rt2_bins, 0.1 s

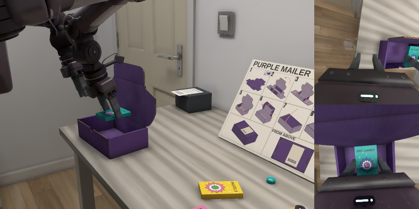R 445 -1 946, 33 -3 -94, -8 -100 0, 65. L 471 219 960, 18 -27 -95, -9 -96 26, 36. Base. Camera -92 -834 1269, 63 72 -30, 75 -66 -2

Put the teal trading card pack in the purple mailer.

0 131 142 126 128 128 128 111 128 128 128 128 128 128 172 128 128 128
